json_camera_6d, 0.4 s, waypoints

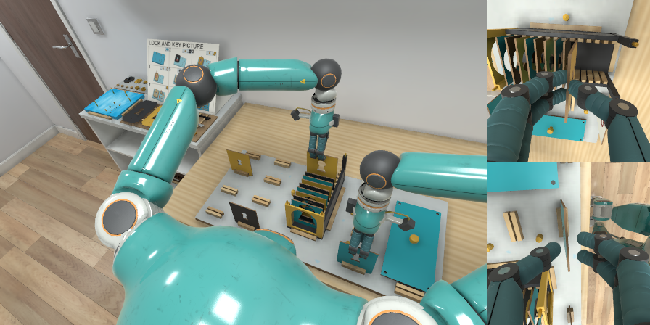R 276 190 670, 11 76 65, -48 61 -63, 18, tips 0 -18 146, 12 17 147, -12 17 147. L 217 -26 810, 12 76 64, 48 -61 63, 0, tips 0 7 144, 12 -7 146, -12 -7 146. Base. Camera 798, -16 -69 -71
{"right": {"position": [0.276, 0.190, 0.670], "rotation": [0.868, 0.242, -0.433, -0.484, 0.608, -0.629], "gripper": 0.018, "thumb": [0.000, -0.018, 0.146], "index": [0.012, 0.017, 0.147], "middle": [-0.012, 0.017, 0.147]}, "left": {"position": [0.217, -0.026, 0.810], "rotation": [-0.867, -0.234, 0.440, 0.485, -0.605, 0.632], "gripper": 0.000, "thumb": [0.000, 0.007, 0.144], "index": [0.012, -0.007, 0.146], "middle": [-0.012, -0.007, 0.146]}, "base": [0.000, 0.000, 0.000]}

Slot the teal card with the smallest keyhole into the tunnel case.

{"right": {"position": [0.277, 0.191, 0.670], "rotation": [0.873, 0.241, -0.424, -0.476, 0.607, -0.636], "gripper": 0.014, "thumb": [0.000, -0.015, 0.146], "index": [0.012, 0.014, 0.147], "middle": [-0.012, 0.014, 0.147]}, "left": {"position": [0.217, -0.021, 0.813], "rotation": [-0.869, -0.243, 0.432, 0.484, -0.605, 0.633], "gripper": 0.000, "thumb": [0.000, -0.019, 0.128], "index": [0.012, 0.015, 0.134], "middle": [-0.012, 0.013, 0.135]}, "base": [0.000, 0.000, 0.000]}
